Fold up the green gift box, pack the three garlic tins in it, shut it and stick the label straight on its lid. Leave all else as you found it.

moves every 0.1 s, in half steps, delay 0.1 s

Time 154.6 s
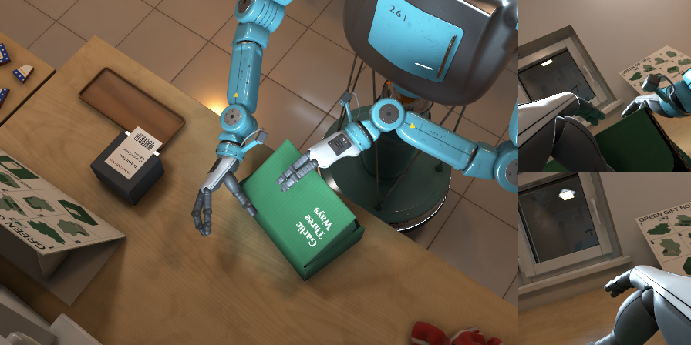C566 R478828368532541415414473456096t517492623i521606624m504606626e497804489 L515815388442578479558559557096t515507623i521396625m504395625e625800384

Rt501496499
Rt500496498
Rt499496498
Rt502495498
Rt501496499
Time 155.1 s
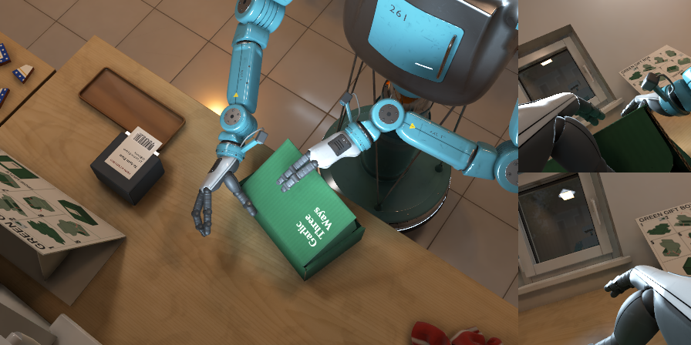C566 R478827368532541415415473455096t518491622i521606624m504606626e497804489 L515815388442578479558558557096t516507623i521396625m504395625e625800384

hold
Rt500498499
Rt499498499
Rt497498499
Rt502497500
Rt502498500
Rt501499500 Lt500498501
Rt497500499
Rt502499499
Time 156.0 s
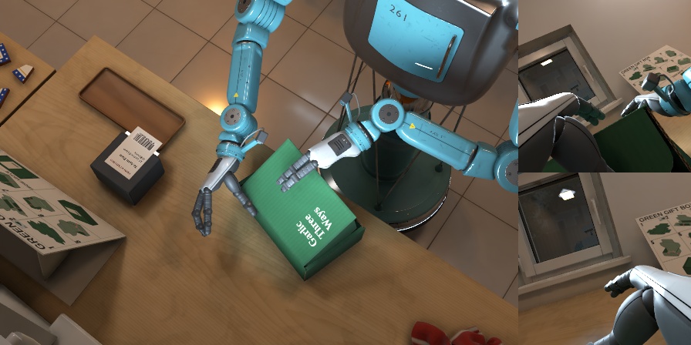C566 R478827368532541415415473455096t516492622i521606624m504606626e497804489 L515815388442578479558559557096t515508623i521396625m504395625e625800384

hold
Rt502498500
Rt500499500
Rt501500500
Rt500501500
Rt498501500
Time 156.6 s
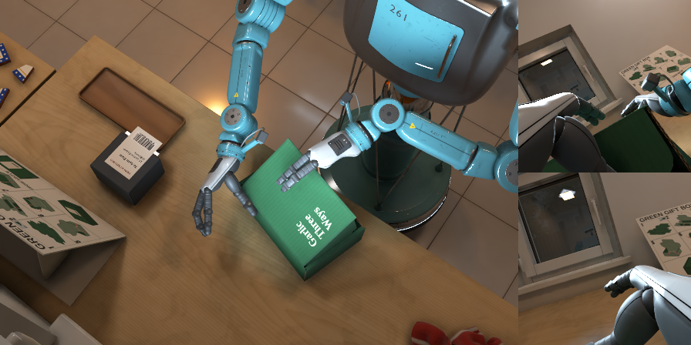C566 R478827368532541415415473455096t518492623i521606624m504606626e497804489 L515815388442578479558558557096t515507623i521396625m504395625e625800384

Rt501500500
Rt502499500
Rt501498500
Rt500497499
Rt499496499
Rt497497499 Lt501497501i500503501m500514501
Rt501496499 Li501515503m500515501
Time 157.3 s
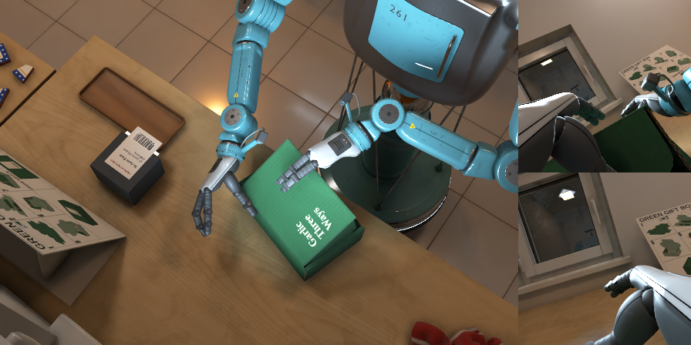C566 R478827368532541415414473455096t518492623i521606624m504606626e497804489 L515815388442578479558558557096t516507623i521396625m504396625e625800384

Li502515503m499511502
Rt501497499 Li502515502m499507503
Rt500497499 Li501515501m499507503
Rt497497499 Li500514500m500509501
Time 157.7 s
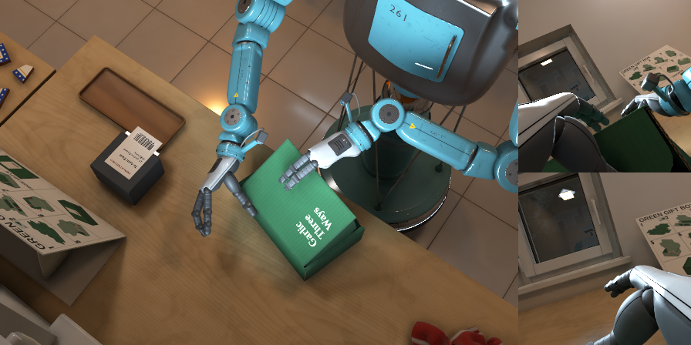C566 R478827368532541415414473456096t518492623i521606624m504606626e497804489 L515815388442578479558558557081t516507624i523412628m503410627e625800384

Rt502496499 Li499513500m500511501
Rt502496499 Li499511499m500511500
Rt501496499 Li499511499m500511499
Rt500496498 Li499511499m501511499
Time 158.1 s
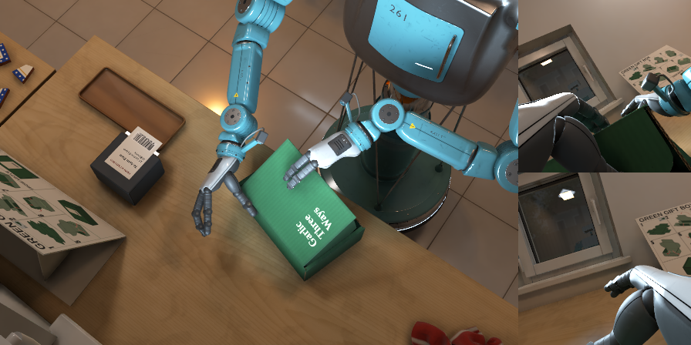C566 R478827368532541415414473456096t518492623i521606624m504606626e497804489 L515815388442578479558558557064t516507624i522431628m503425629e625800384

Rt497496498 Li499510499m501511499
Rt502495498 Li499511498m501510499
Rt501496499 Li499510498m501511498
Rt502498499 Lt500495501i500507498m501512496
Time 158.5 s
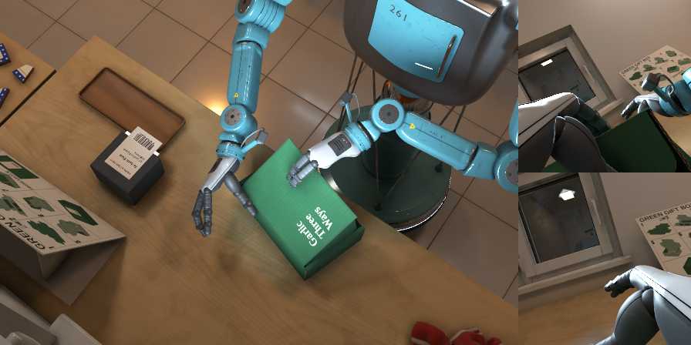C566 R478827368532541415414474455096t517490622i521606624m504606626e497804489 L515815388442578478558559557057t516508623i522439627m504435628e625800384

Rt500499500 Li500504499m500513495
Rt499500500 Li500502499m500514493
Rt498500502 Lm500514493
Rt495500502
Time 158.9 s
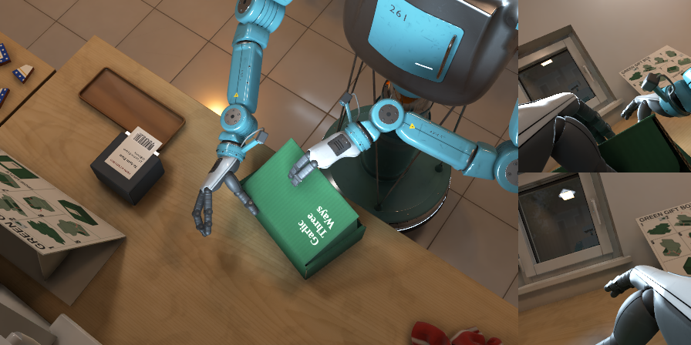C566 R478827368532541415415474455096t518488622i521606624m504606626e497804489 L515815388441578478558559557051t516509623i521445626m503442626e625800384

Rt498500501
hold
L503504500503502497500
L506512502510504488500
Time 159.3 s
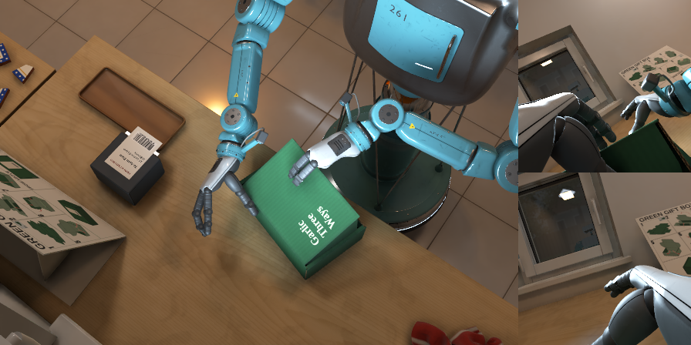C566 R478827368532541415414474455096t515488623i521606624m504606626e497804489 L515815388442578479558559557049t515509623i521445626m503446625e625800383

L507516504516506477500
L506514502521508471500
L503510500523508469500
L501512498523508469500
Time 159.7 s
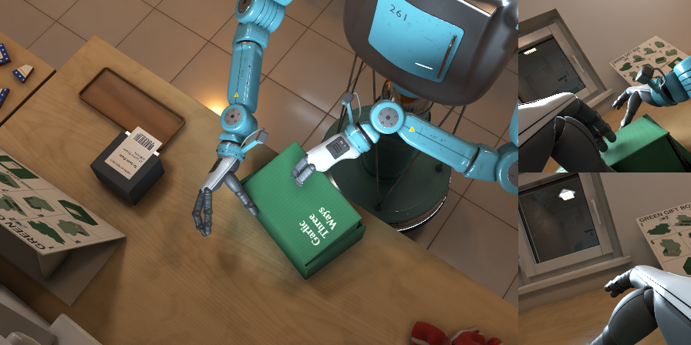C566 R478827368532541415414473455096t515488623i521606624m504606626e497804489 L517818389455589491569541559047t516509623i521445626m503449623e623795380

L501516498523508469500
L501522498523508469500
L500524500519506474500m501490506e476474488
L500524500512504482500m501486507
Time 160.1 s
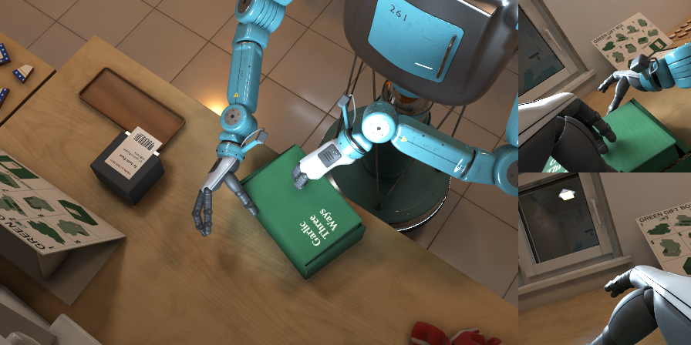C566 R478827368532541415414474455096t515488623i521606624m504606626e497804489 L518822389475596508579516560042t516505624i521445626m504453621e618789377

L502518501509502489500
L500510500m503486505
L500504500501500498500m501490504
Lm500495503
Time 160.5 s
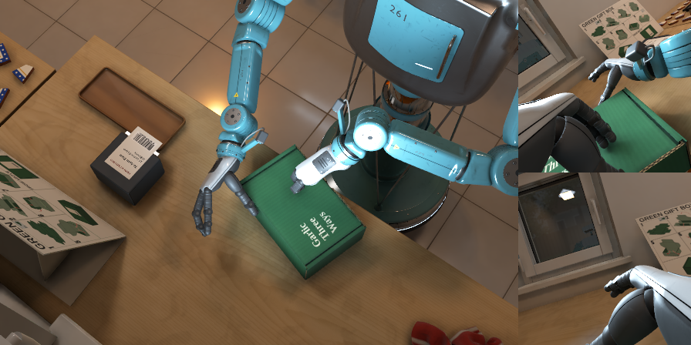C566 R478827368532541415415473455096t515488623i521606624m504606626e496804490 L518825390482597513580507559046t516504624i521445626m506440627e617788376

Lm498500501
R500498500t500501501i500498501m500498500 L498502499t499499500i500493501m498493500
R497470497t500507501i500493501m500493500 L504484498t499493500i500481500m499486498
R494436495500500503500t500512501i500488501m500488500e449454505 L511460499t499488500m500486498
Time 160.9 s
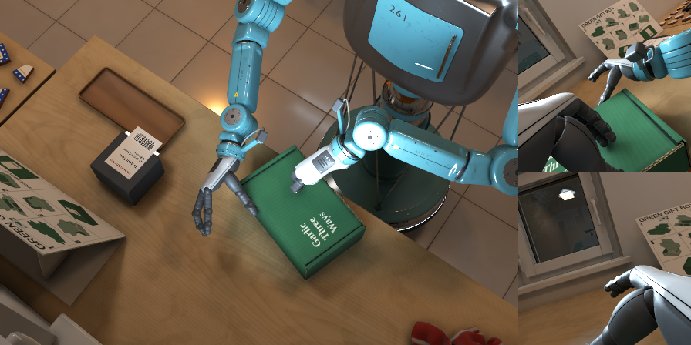C566 R478827368532541415414474455096t515489623i521604625m504605626e495803490 L518825390482598513580507559049t516503624i521441626m504437627e617788376

R493418505503498505500t500515501i500488500m500489500e433434512 L532450493494504501500t500489500
R498420519507496511500t500513500i500489500m500489500e431426524 L559460481489506501500t500488499
R505446538512492517500t500512500i500489500m500488500e438432537 L580474472485508503500t500493500
R512478554517486524500t500513500i500489500m500488500e449440549 L589486470483508504500t500493500i500504499m500502499
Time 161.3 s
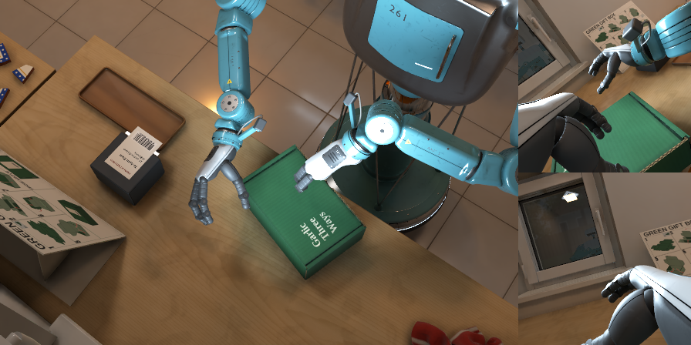C566 R478811370531546416417470453068t515506624i521588626m504590626e481789495 L527816387482598508582511556048t515488624i521426626m504426625e627784371

R515496564518484528500t500513500i500489500m500488500e458446554 L592490470482510503500t500498500i499500500m499500500
R514498568518484528500t500510500i500489500m500488500e464444553 L592490470480510502500t500499500i500499500
R515498567518484528500t500503499i500497499m500498499e468444551 L593492468483510502500t500491499i500503499m500502500
R516496565518486528500t500498500i500498500m500499500e473446548 L593492468483510502500t500499500i500499500m501500500
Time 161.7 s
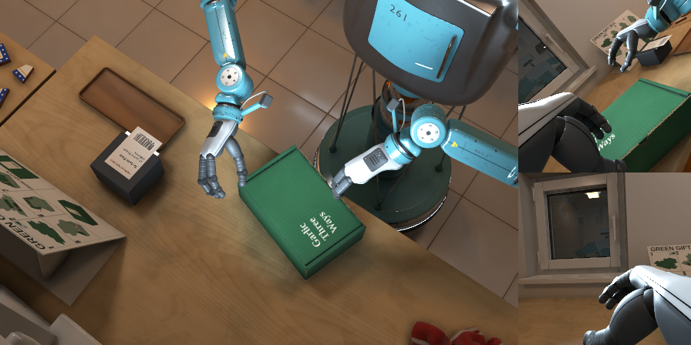C566 R480810384528562427429462440039t515520624i521574626m504575626e473778506 L546813380479598496585520548043t516484624i521427625m504426625e649780369

R516498565518486528500t500502500i500498500m500496500e479446545 L593492468482510503500t500498500
R516498565520484529500t501509499i500493499m500495499 L593492468482510503500m500499500
R516498565520484529500t500501500i500499500m500499500 L593492468480508502500
R516498565518484528500t500502500i500498500m500499500 L591492468483508502500
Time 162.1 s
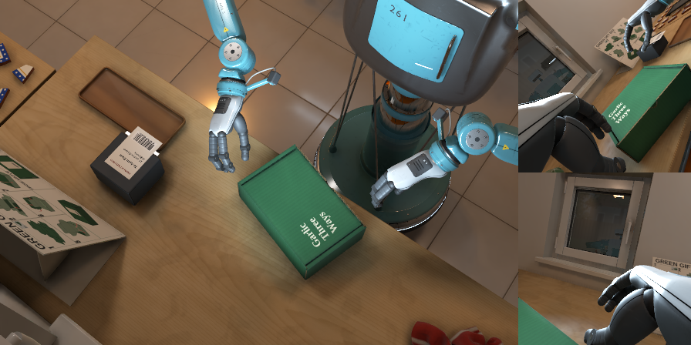C566 R484810398520576439445457428032t516524624i521570625m504572625e470767515 L566811373476596485588528539040t516481624i521426625m504426625e674770373

R516500565518484528500t500510498i500493499m500495499 L562494478489506501500
R516500565518484528500t500501500i500499500m500499500 L526498490
R516500565520486529500t500497501i500503501
R516500562520486529500i500505501
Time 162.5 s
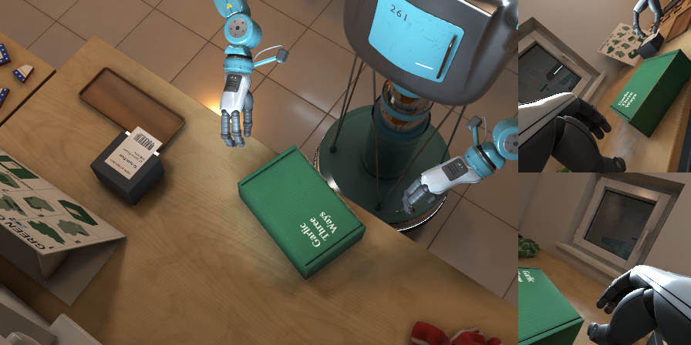C566 R486810411511586450460457419024t516529623i521566625m504569624e469761522 L577810369474594479589532534040t516481624i521426625m504426625e683763377

R518498564518484528500 L500500500500500500500
R519498565518484528500
R518500566518486528500t500499500
R518502564518486528500
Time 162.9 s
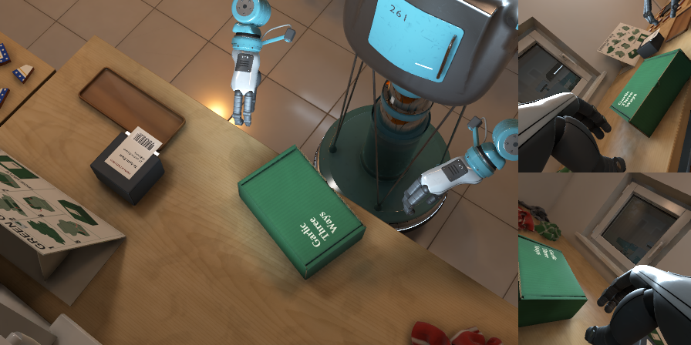C566 R490810425496592462478462410033t515523625i521571626m504571625e471755531 L577810369474594479589532534040t516481624i521426625m504426625e683763377

R511502543513490519500
R504500517506496508500
hold
hold
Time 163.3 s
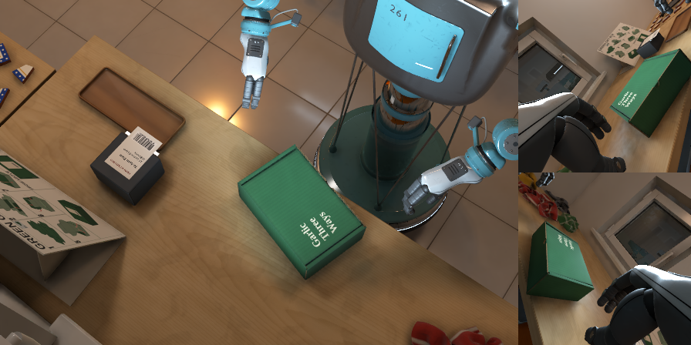C566 R492810435486594470489468406034t515523625i521571626m504571625e472754537 L577810369475594479589531534040t516481624i521426625m504426625e683763377

R500500500
B497501500
B487504500
B473508500
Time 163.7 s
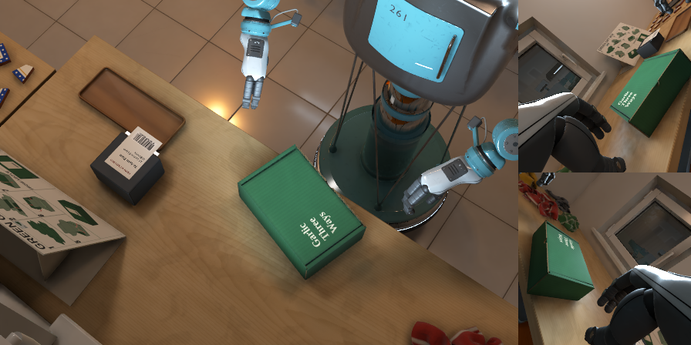C566 R492811435486594470489469406034t515523625i521571626m504571625e474754538 L577811369475594479589531534040t516481624i521426625m504426625e684764378

B465511500
B467510500
B480506500
hold
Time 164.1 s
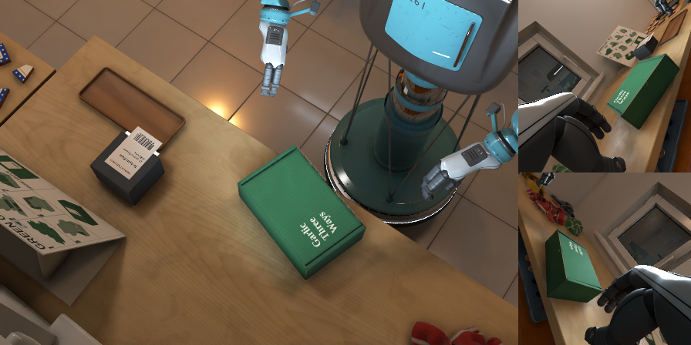C566 R504810443486594470489468406034t515523625i521571626m504571625e484753545 L589810377474594479589532534040t516481624i521426625m504426625e694763385

hold
L497502497
hold
hold
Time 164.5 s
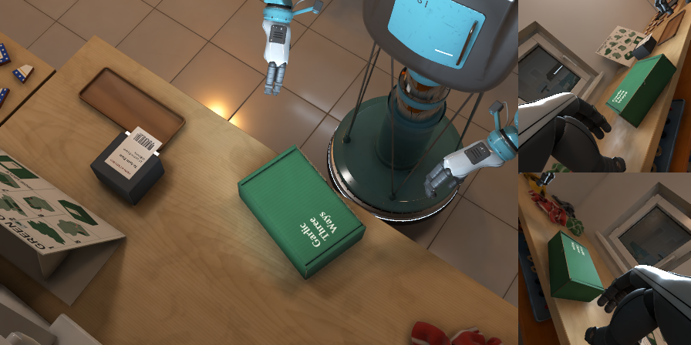C566 R504811443486594470489469406034t515523625i521571626m504571625e485754546 L589811378475594479589531534040t516481624i521426625m504426625e695764386

hold
R491502498497502500500t500501500i500499500
R459504493486508504500t500502500
R424510489475516508500t500509499i500494499m500498500
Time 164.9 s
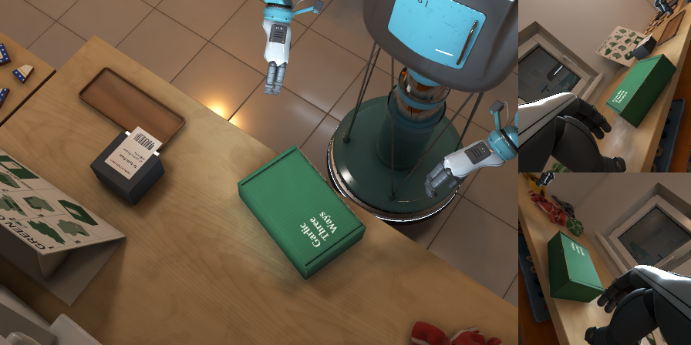C566 R503811443485594469488467406033t515523625i521571626m504571625e485754547 L589811378475594479589531534040t516481624i521426625m504426625e695764386

R405514487470520509500t500503500i500497500
R402514487468520507500t500504499i500497500
R402514484467520509500t501512497i500492498m500495499
R403514483467522509500t500498500i500501500m500498500
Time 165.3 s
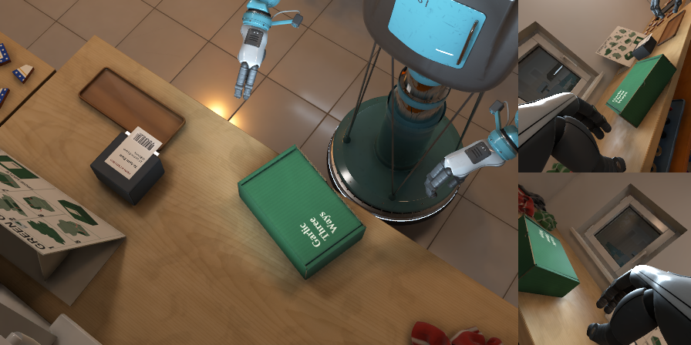C566 R482813440474584452478447418024t515529624i521567625m504569625e486758548 L589811378475594479589531534040t516481624i521426625m504426625e695764386

R403514483467522509500i500503500
R403512483467522509500i500504501
R403512483468520510500e493534458
R403514483468520510500
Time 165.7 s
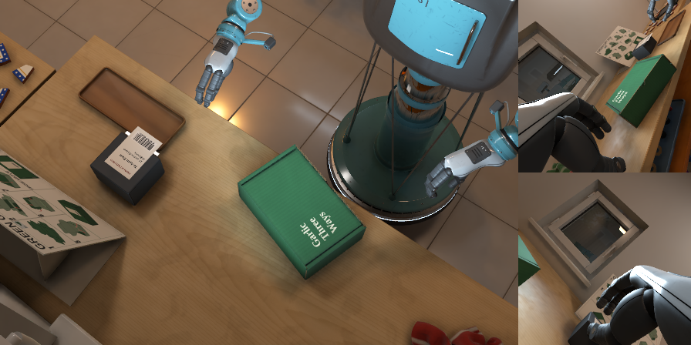C566 R464815436463571441472430434025t515527624i521567625m504567625e486763544 L589811378475594479589531534040t516481624i521426625m504426625e695764386

R403514483466522511500
R412514485470520509500
R445508488481514505500
R480502496493506502500
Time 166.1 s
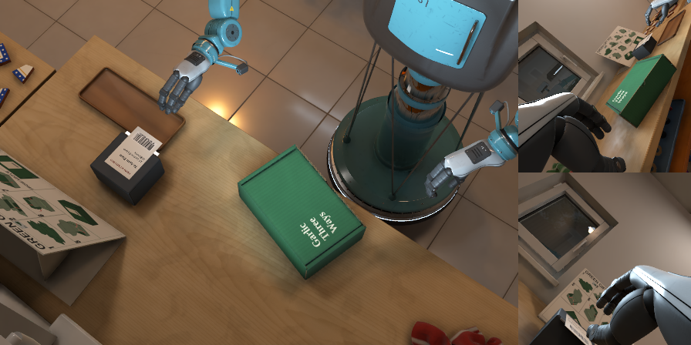C566 R443818432449553432469415456026t515526624i521567625m504567625e485772534 L589811378475594479589531534040t516481624i521426625m504426625e695763386

hold
hold
hold
R492524491
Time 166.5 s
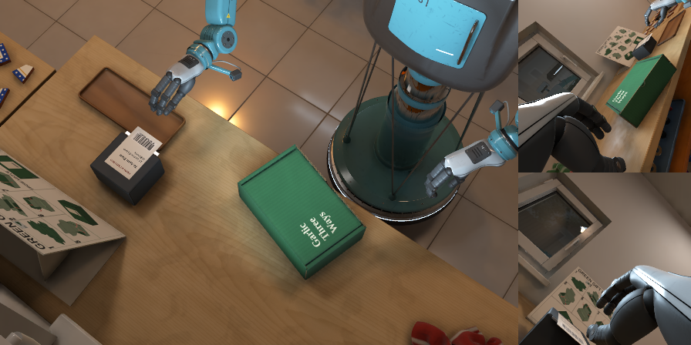C566 R441818432447551432469414460026t515526624i521567625m504567625e485773532 L589810378475594479589531534040t516481624i521426625m504426625e695763386

R483546483
R479554478
R479546475
R479530475
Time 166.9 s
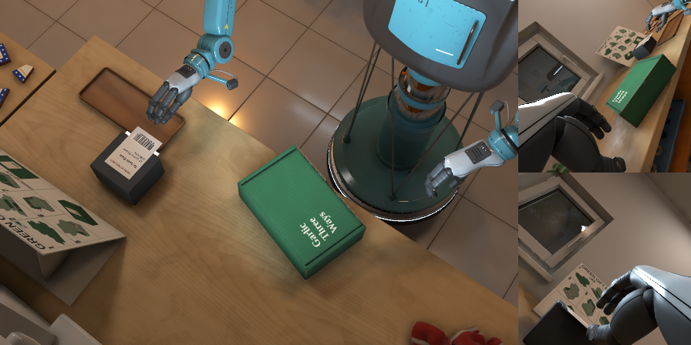C566 R438825429447551432469414460026t515526624i521567625m504567625e487778526 L589811378475594479589531534040t516481624i521426625m504426625e695764386

R479514475e503510458
R478502474
R480500474
R488500483
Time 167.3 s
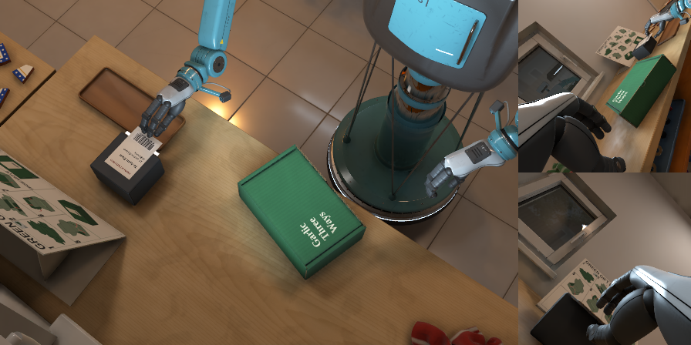C566 R433829423447551432469414460026t515526624i521567625m504567625e488782515 L589810378475594479589531534040t516481624i521426625m504426625e695763386

hold
hold
hold
hold
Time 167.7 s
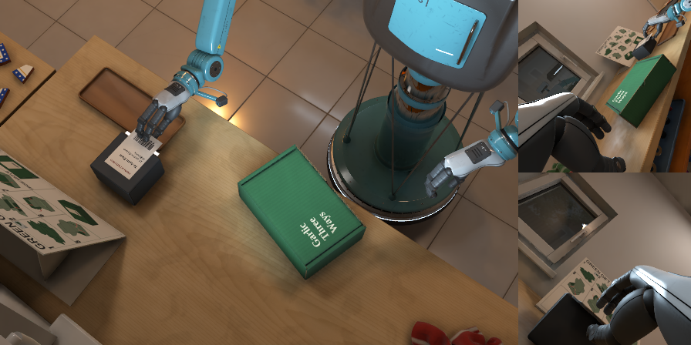C566 R432829421447551432469414460026t515526624i521567625m504567625e488782514 L589811378475594479589531534040t516481624i521426625m504426625e695763386

Rt500502500i500498500m500498500
R499498502t500505500i500495500m500496500
R498496499m500496500
R498496499t500504500i500495500m500496500
Rt500503500i500495500m500496500
Rt500503500i500495500m500496500
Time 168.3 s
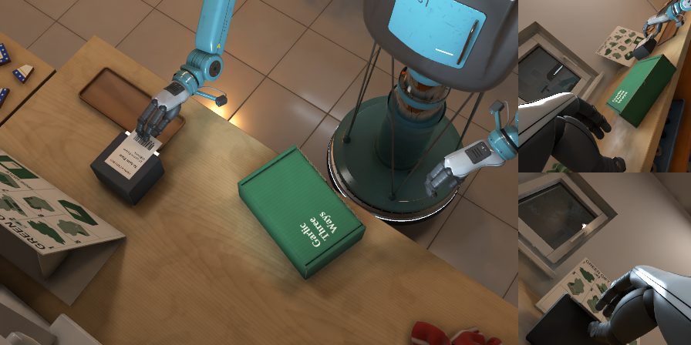C566 R432829421447551432469414460017t515531624i521562625m504563625e488782515 L589811378475594479589531534040t516481624i521426625m504426625e695763386

Rt500504500i500495500m500495500
Rt500504500i500495500m500495500
Rt500504500i500495500m500495500
Rt500504500i500494500m500495500
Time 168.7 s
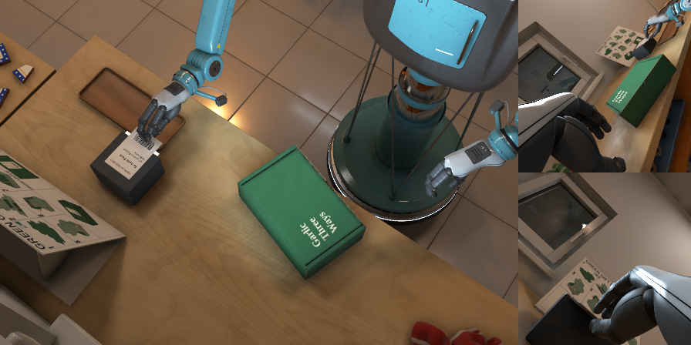C566 R432829421447551432469414460006t515535624i521556626m504557625e488782515 L589811378475594479589531534040t516481624i521426625m504426625e695763386

Rt500504500m500495500
R500498500t500501500i500497499m499500500
R500492500t500505498i499496498m500500499
R502482501t501509496i499495497m500499498
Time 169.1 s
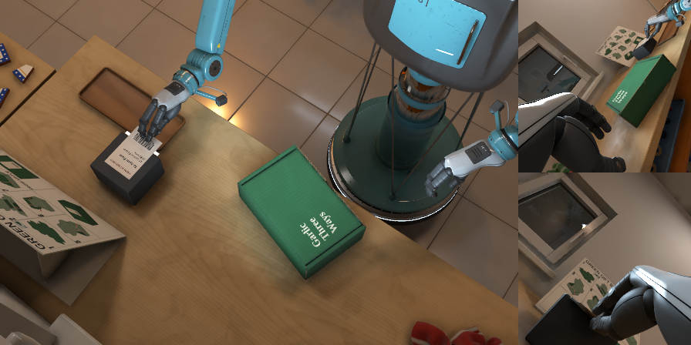C566 R432828421447551432469414460001t515536625i521551626m504553625e488781515 L589811378475594479589531534040t516481624i521426625m504426625e695763386

R503474503t501512496i500495498m500498499
R505470507i500496498
R506462508t501509497i500497498
R508454509m500498499
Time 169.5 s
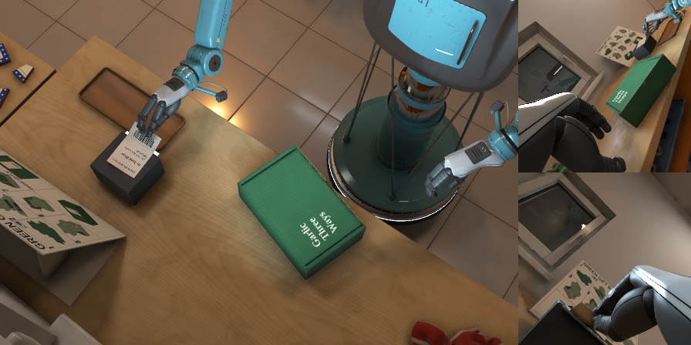C566 R432823422447551432469414460000t515539624i521549625m504553625e486778520 L589811378475594479589531534040t516481624i521426625m504426625e695763386

R511448515
R518446525
R529450537
R534456544
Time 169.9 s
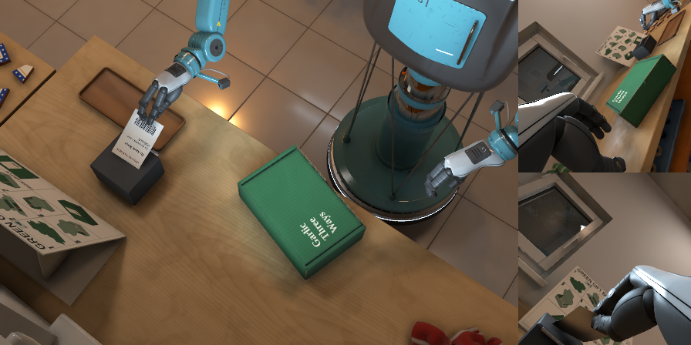C566 R435813425447551432469414460000t515539624i521549625m504553625e485773527 L589811378475594479589531534040t516481624i521426625m504426625e695763386

R524474530
R510492513
hold
hold
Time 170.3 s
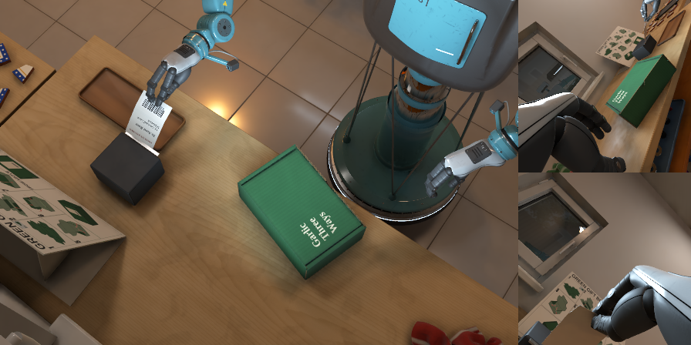C566 R440807432447551432469414460000t515539624i521549625m504553625e485769536 L589811378475594479589531534040t516481624i521426625m504426625e695763386

hold
R537498476498506499500i500498498m501497498e497504482 L459500487506504508500
R576496451495510496500e496516463 L418500471514506514500
R595496438495512496500e499526450 L398502463518508520500
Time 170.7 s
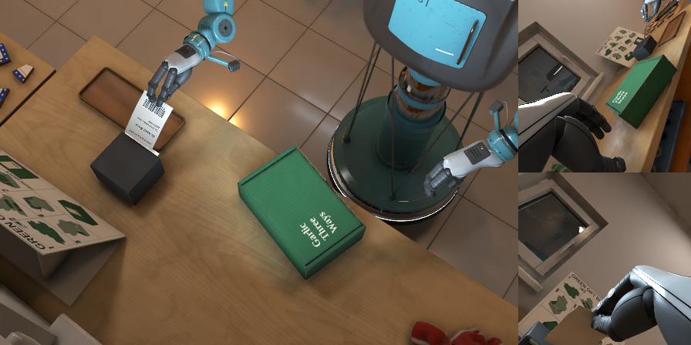C566 R445807429446551433467414462000t515539624i521549625m504553624e484770532 L583811376471594482588533533040t516481624i521426625m504426625e689767383

R595496441495514496500e504534441 L398502463518508520500
R595494444495514496500e508538434 L400500464518508520500
R595496444498512496500e513540428 L400500464518508520500
R594496442498512496500e521542421 L398502463519506521500
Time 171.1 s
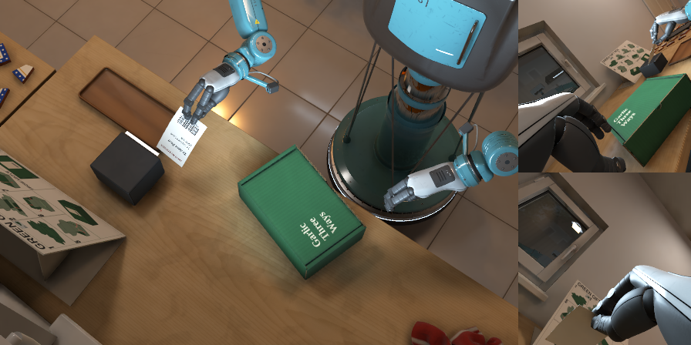C566 R465806416441550437461414468000t515539624i521549625m505552624e486778518 L562811369458591497585541533040t516481624i521426625m504426625e673774378

R593496444495512496500e529542415 L400502464518506520500
R591496446495512496500e535542413 L403502467518508520500
R584496448495512496500e540538414 L406504472516508518500
R568496458498510496500 L423502481513506516500e411432476
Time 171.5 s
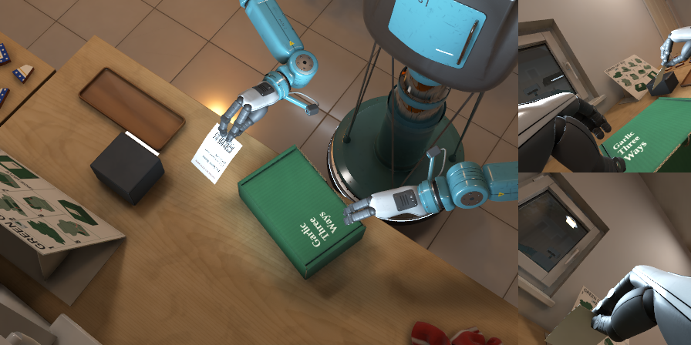C566 R482805406437550441457414473000t515539624i521549625m505552624e491784505 L543811364448585510582546534040t516481624i521426625m504426625e659773375

R547498471498506499500 L448502481508502512500e418408480
R535496479498504499500 L466498475504500508500e428412490
R531498481498504499500 L471500479503500505500e435442501
R532498480498504499500 L469502485506502505500
